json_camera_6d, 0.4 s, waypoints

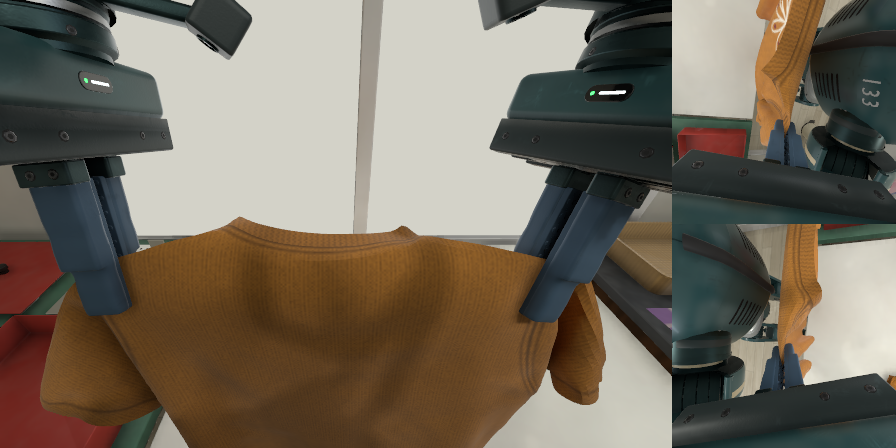R 118 41 175, -28 92 28, -31 -36 88, 4. L -129 36 171, 8 95 29, -2 29 -96, 3. Base. Head 0 35. Camera 1357, 0 -82 -57
{"right": {"position": [0.118, 0.041, 0.175], "rotation": [-0.909, -0.161, -0.384, -0.308, -0.361, 0.880], "gripper": 0.004}, "left": {"position": [-0.129, 0.036, 0.171], "rotation": [0.997, -0.067, -0.042, -0.021, 0.291, -0.957], "gripper": 0.003}, "base": [0.000, 0.000, 0.000], "head": [-0.001, 0.611]}

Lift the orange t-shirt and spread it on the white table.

{"right": {"position": [0.119, 0.071, 0.153], "rotation": [-0.889, -0.176, -0.422, -0.345, -0.346, 0.873], "gripper": 0.005}, "left": {"position": [-0.130, 0.064, 0.148], "rotation": [0.997, -0.069, -0.040, -0.021, 0.263, -0.965], "gripper": 0.005}, "base": [0.000, 0.000, 0.000], "head": [0.000, 0.611]}
